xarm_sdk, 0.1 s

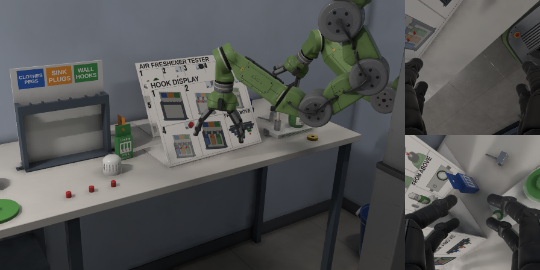R 549 1 202, 59 17 -79, -47 -72 -51, 39, tips 18 -27 147, 18 27 146, -18 27 146, -18 -27 146. L 350 397 136, 7 0 -100, -67 -74 -5, 126, tips 18 74 147, 18 -74 147, -18 -74 147, -18 74 147. Base. Camera -831 1150 691, 80 -47 -37, -49 -87 3
right.set_servo_cartesian([549.2, 1.4, 201.8, -147.4, -19.9, -45.5])
right.set_gripper_position(261)
right.move_thumb(18.4, -27.4, 146.9)
right.move_index(18.4, 27.3, 146.3)
right.move_middle(-18.4, 27.2, 146.3)
right.move_ring(-18.4, -27.2, 146.3)
left.set_servo_cartesian([350.0, 397.4, 135.7, -177.3, -2.9, -42.2])
left.set_gripper_position(850)
left.move_thumb(18.4, 74.0, 146.6)
left.move_index(18.4, -74.1, 146.5)
left.move_middle(-18.4, -74.1, 146.5)
left.move_ring(-18.4, 74.1, 146.5)
base.move(0.0, 0.0, 0.0)

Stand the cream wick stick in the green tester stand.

right.set_servo_cartesian([543.4, -0.5, 197.6, -149.9, -29.4, -30.9])
right.set_gripper_position(260)
right.move_index(18.4, 27.5, 146.4)
right.move_middle(-18.4, 27.6, 146.4)
right.move_ring(-18.4, -27.5, 146.4)
left.set_servo_cartesian([350.1, 397.7, 135.7, -177.2, -2.9, -42.2])
base.move(0.0, 0.1, 0.0)
